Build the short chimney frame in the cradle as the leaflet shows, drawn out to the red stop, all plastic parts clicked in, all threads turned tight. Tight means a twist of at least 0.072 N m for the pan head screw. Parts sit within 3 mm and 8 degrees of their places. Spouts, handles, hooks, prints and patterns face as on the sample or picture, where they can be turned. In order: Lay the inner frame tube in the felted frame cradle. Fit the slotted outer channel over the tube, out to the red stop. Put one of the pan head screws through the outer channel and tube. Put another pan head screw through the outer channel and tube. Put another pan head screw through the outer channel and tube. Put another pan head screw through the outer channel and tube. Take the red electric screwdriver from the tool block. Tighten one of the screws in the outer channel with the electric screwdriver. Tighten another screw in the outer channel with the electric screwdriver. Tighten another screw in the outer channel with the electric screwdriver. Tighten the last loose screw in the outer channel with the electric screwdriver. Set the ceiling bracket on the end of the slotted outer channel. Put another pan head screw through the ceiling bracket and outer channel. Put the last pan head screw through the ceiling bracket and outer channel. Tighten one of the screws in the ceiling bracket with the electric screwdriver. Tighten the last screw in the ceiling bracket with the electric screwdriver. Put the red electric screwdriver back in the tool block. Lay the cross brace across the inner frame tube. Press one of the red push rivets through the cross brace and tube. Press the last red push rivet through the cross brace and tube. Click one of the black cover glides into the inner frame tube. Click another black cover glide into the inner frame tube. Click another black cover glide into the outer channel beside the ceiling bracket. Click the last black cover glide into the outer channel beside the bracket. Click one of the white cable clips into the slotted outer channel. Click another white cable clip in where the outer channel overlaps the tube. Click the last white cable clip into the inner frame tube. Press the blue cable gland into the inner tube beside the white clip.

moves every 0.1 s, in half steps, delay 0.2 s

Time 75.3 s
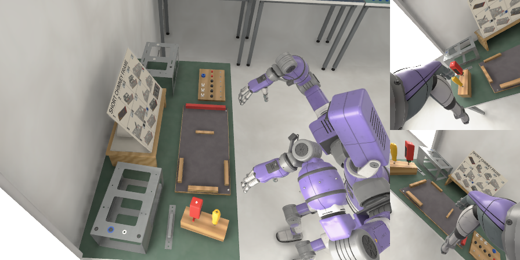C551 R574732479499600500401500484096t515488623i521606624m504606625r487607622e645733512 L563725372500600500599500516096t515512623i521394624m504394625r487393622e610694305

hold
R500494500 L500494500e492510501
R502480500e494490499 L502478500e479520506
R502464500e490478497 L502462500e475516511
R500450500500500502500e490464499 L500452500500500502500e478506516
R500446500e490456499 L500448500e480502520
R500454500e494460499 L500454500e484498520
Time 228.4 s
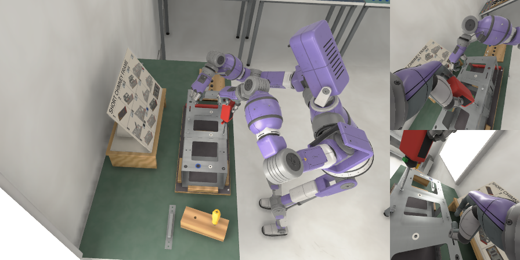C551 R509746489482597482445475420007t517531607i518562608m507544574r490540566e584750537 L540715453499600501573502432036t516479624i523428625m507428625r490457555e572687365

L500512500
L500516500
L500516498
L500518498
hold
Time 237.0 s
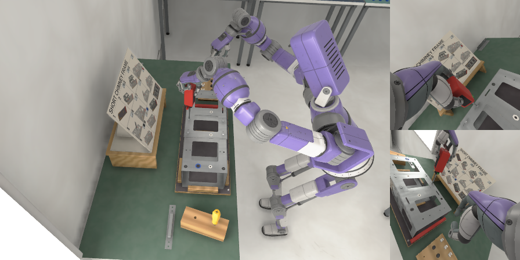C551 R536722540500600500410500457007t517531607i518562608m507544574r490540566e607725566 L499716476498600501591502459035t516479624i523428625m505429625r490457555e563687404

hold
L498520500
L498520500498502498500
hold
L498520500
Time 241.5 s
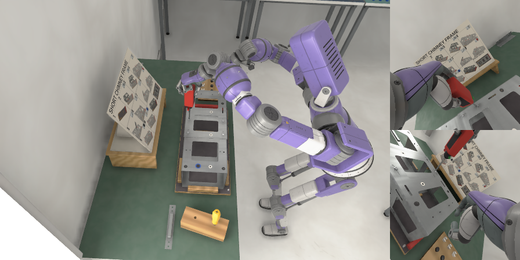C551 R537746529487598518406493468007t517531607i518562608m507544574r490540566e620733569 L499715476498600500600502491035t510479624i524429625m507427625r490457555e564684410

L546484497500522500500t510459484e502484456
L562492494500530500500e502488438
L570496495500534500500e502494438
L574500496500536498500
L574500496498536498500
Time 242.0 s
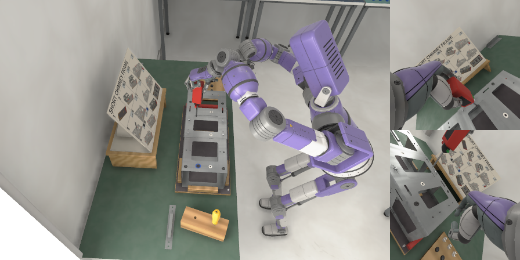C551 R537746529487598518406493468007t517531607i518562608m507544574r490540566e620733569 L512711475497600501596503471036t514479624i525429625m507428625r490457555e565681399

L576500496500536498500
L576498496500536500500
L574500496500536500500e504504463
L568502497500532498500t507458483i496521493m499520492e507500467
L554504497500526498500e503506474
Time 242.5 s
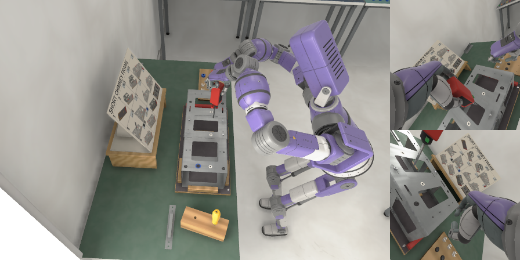C551 R537746529487598518406493468007t517531607i518562608m507544574r490540566e620733569 L533711474497600501580503440036t514479624i525429625m507428625r490457555e566683386

L536508498500518498500
L520510500500510498500
hold
hold
L500498500500500500500
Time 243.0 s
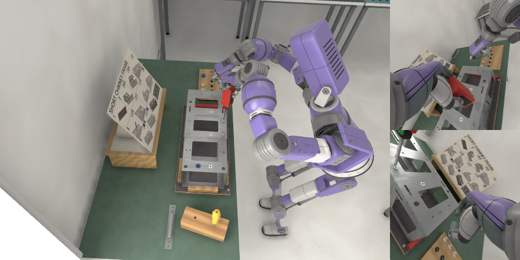C551 R537746529487598518406493468007t517531607i518562608m507544574r490540566e620733569 L542713473498600501571502429036t516479624i523429625m506429625r490457555e566684382

hold
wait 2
L498500500
L496504500
L496508500
L498506500
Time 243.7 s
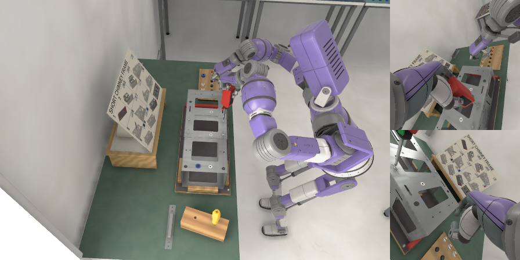C551 R537746529487598518406493468007t517531607i518562608m507544574r490540566e620733569 L541714473498600501571502429036t516479624i523429625m506429625r490457555e566685382

L498502500
L500500500
hold
hold
hold
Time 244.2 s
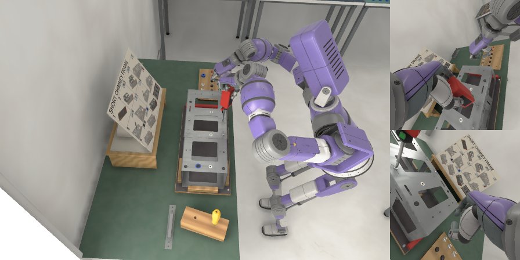C551 R537746529487598518406493468007t517531607i518562608m507544574r490540566e620733569 L541715473498600501571502429036t516479624i523429625m506429625r490457555e565686382

L500504500
L500510500
L500512500t504458484i499521494
L500514500
L498516500498500498500
L498518500
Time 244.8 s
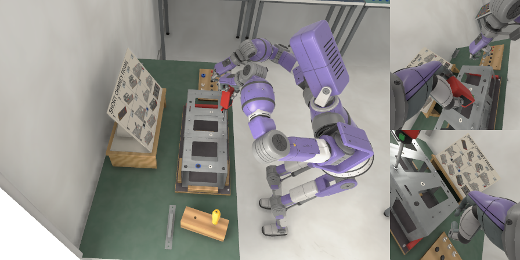C551 R538746529487598518406493468007t517531607i518562608m507544574r490540566e620733569 L541716473497600501571503429036t516479624i523429625m506429625r490457555e565686382

hold
hold
L500518498
hold
L498520500
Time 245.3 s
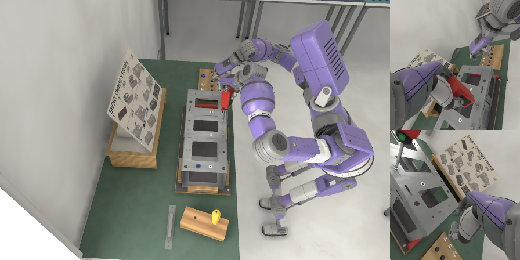C551 R538746529487598518406493468007t517531607i518562608m507544574r490540566e620733569 L541716474498600501571502429036t516479624i524429625m507429625r490457555e565686382

L498518500498502498500
hold
hold
L500518500
hold
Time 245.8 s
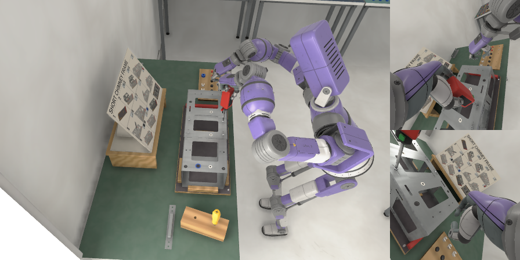C551 R538746529487598518406493468007t517531607i518562608m507544574r490540566e620733569 L541716474498600501570502429036t516479624i524429625m507429625r490457555e565686382

L500518498
L498518498
hold
L498520500
L500518500
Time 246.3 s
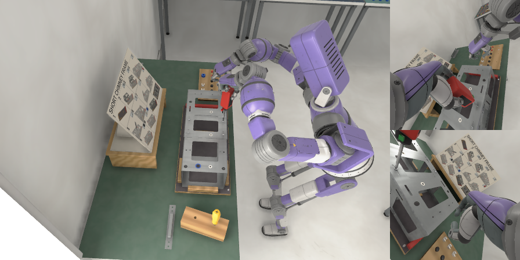C551 R538746529487598518406493468007t517531607i518562608m507544574r490540566e620733569 L541716473498600501570502429036t516479624i524429625m507429625r490457555e565687382

hold
hold
L498518500498502500500
hold
L500518498
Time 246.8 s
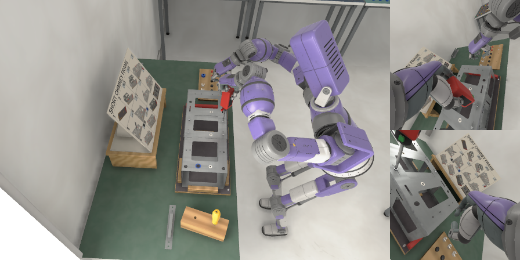C551 R538746529487598518406493468007t517531607i518562608m507544574r490540566e620733569 L541717474498600501570502429036t516479624i524429625m507429625r490457555e565687382

hold
L498520498
L498518500
hold
L498518500
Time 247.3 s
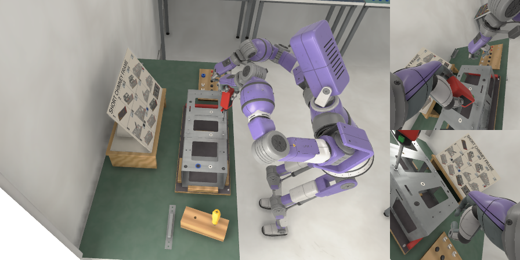C551 R538746529487598518406493468007t517531607i518562608m507544574r490540566e620733569 L541717473497600501570502428035t516479624i524429625m507429625r490457555e565687382

L498498500500500500500t499458483m499517493
hold
L500500504t492458483m500514494
hold
Lt492458483
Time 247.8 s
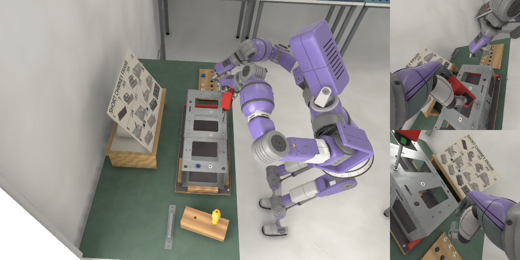C551 R537746529487598518406493468007t517531607i518562608m507544574r490540566e620733569 L540717473498600501571502429035t524480624i523428625m505432624r490457555e565687382

hold
hold
Ri499501502m500500501
Rt501494508i499509510m499500510 Lt494459483m500517493
Rt501479517i500524517m498512533
Rt500466516i504536514m498539547
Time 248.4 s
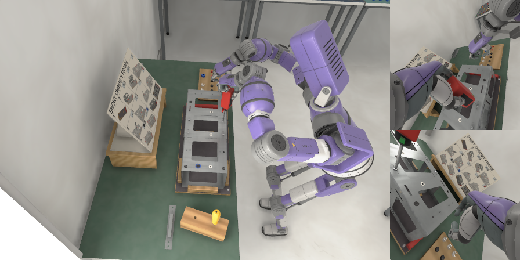C551 R537746529487598518406493468007t517531607i518563610m507544575r490540566e620733569 L541717474498600501571502429035t520480624i523428625m506430625r490457555e565687382

Rt499468508i504532505m500553539
Rt497476500i506518499m502546518 Lt493459483
Ri504506498m502528502
Rm501514499
hold
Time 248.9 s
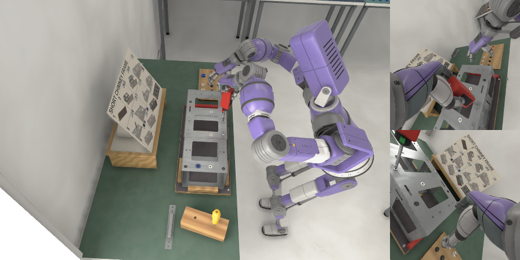C551 R537746529487598518406493468094t516491624i522604625m506596626r490540566e620733569 L541717474498600501571502429035t519480624i523428625m507430625r490457555e565687382

Ri500501500 Lt492459483
hold
hold
hold
L500500500500498500500
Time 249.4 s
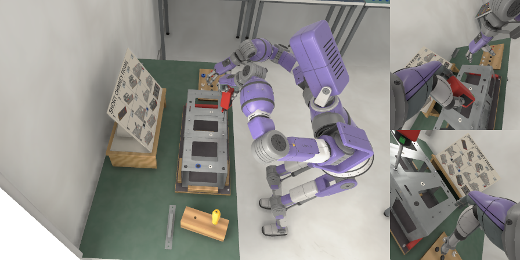C551 R537746529487598518406493468096t515487623i524606624m506606625r490540566e620733569 L541717474498600501571502430035t518480624i523428625m507430625r490457555e565687382

L500500500500492500500
L500500500500488500500
L498498500500488500500
L498498500500486500500
L500496500500486500500
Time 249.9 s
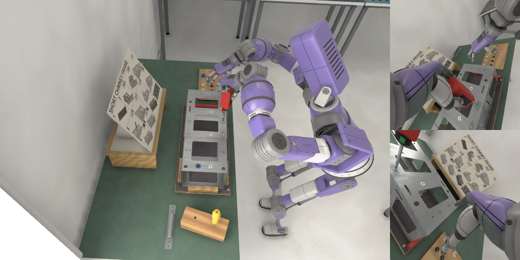C551 R537746529487598518406493468096t515487623i524606624m506606625r490540566e620733569 L541717474498600501577502436036t515479624i524428625m507429625r490457555e565685384

L500496500500486500500
L500494500500486500500
L500490500500484500500t501460485i498520494m498521492
L502484500500484500500
L502468500t505461485
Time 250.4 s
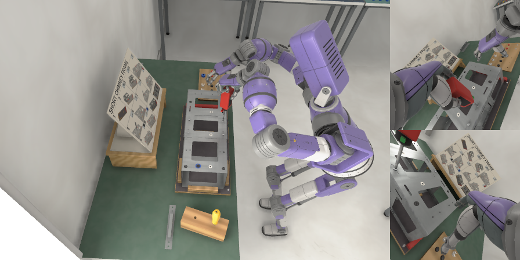C551 R537746529487598518406493468096t515487623i524606624m506606625r490540566e620733569 L540717474498600500586502449035t509478624i524429625m508427625r490457555e566683386

L502454498
L498446498t512460485i497517494m498522491e513472507
L496440500e515468509
L500456500t513460485
L504476500
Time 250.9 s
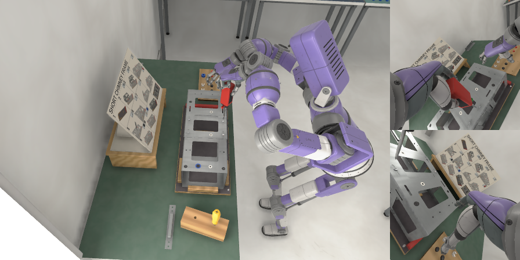C551 R537746529487598518406493468096t515487623i524606624m506606625r490540566e620733569 L540706473498600501588502453035t505479623i524431625m507427625r490457555e568676388

L504490500t512459484
hold
hold
hold
B502498501
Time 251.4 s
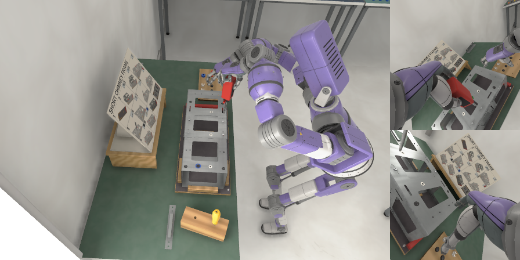C551 R537746529487598518406493468096t515487623i524606624m506606625r490540566e620733569 L541702474498600500588502453036t512479624i524429625m506428625r490457555e569675389

L500498500 B505494503
Lt508459484i498520494 B508489506
B511485508
B514482509
B517478512
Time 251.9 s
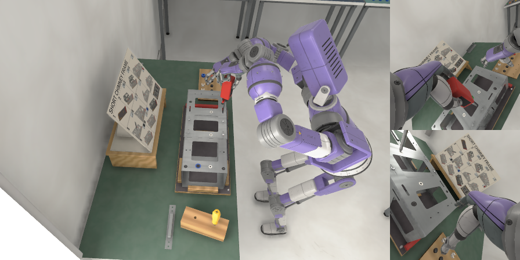C551 R533746531487598517406493466096t515487623i524606624m506606625r490540566e615733573 L537702476498600500589502455036t514480624i524429625m506429625r490457555e567675392

B520475514
B522472515
B524469516
B526467517
Lt506458483m500519492 B527466518
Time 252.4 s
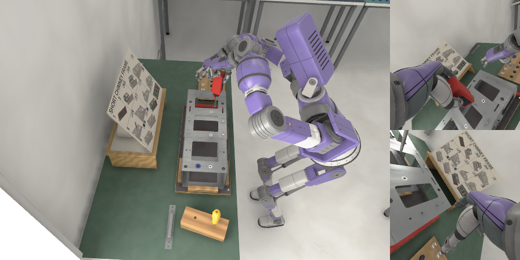C551 R520746538486598517408493462096t515487623i524606624m506606625r490540566e597733586 L527702483498600500591502459036t515480624i524429625m506429625r490457555e559675402

B528465519
B529463520
B529463520
B529462520
B529464519
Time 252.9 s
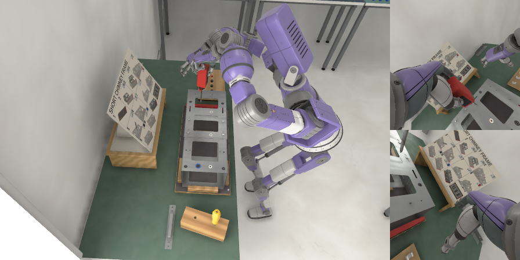C551 R499746548485598516411493455096t515487623i524606624m506606625r490540566e572733601 L510702494498600500594502466036t515480624i524429625m507429625r490457555e548675415

B527466518
B527466518
B524469517
B523471516
B520475513
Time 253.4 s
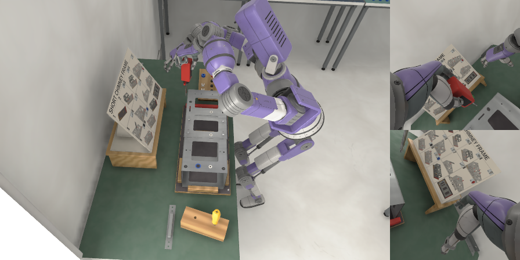C551 R475746557484598514414493449096t515487623i524606624m506606625r490540566e547733614 L490702504498600500596502473036t515480624i524429625m507429625r490457555e536675427

B517478511
B514482510
B512485509
B508489506
B505493503
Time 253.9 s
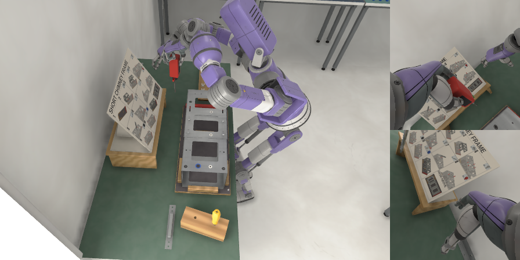C551 R463746561483598514417493445096t515487623i524606624m506606625r490540566e531733621 L480702508498600500597502477036t515480624i524429625m507429625r490457555e528675434

hold
hold
hold
L500498500
hold
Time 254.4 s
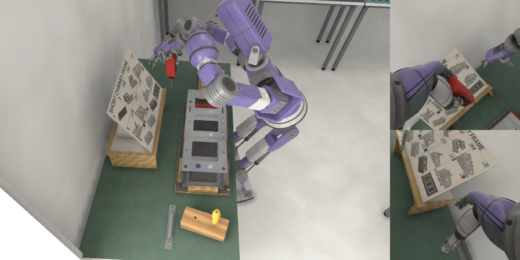C551 R460746562483598514417493444096t515487623i524606624m506606625r490540566e529733622 L478702509498600500597502478036t515480624i524429625m507429625r490457555e527675435

hold
hold
R491506509498504500500t500503501i500497501m500496500
R482512520496506500500t500508501i500492501m500491500
R477516527494508501500t500511501i500489501m500487500
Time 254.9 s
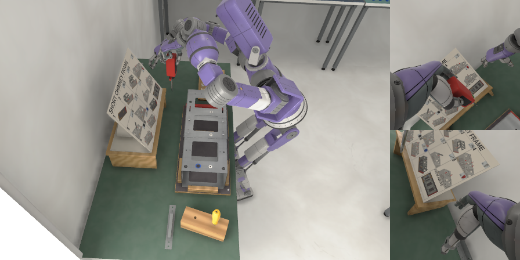C551 R460746562483598513417493445096t515487623i524606624m506606625r490540566e530733622 L478702509498600500597502478036t516480624i524429625m507429625r490457555e527675435

R475516529494510503500t500512500i500488500m500487500
R469520533494512503500t500512500i500489500m500487500 Lt507458483i497521494m499519493
R467524535494512503500t500513500i500489500m500488500
R466526538494512503500t500514500i500489500m500488500
R466526538494512503500t500513500i500489500m500488500
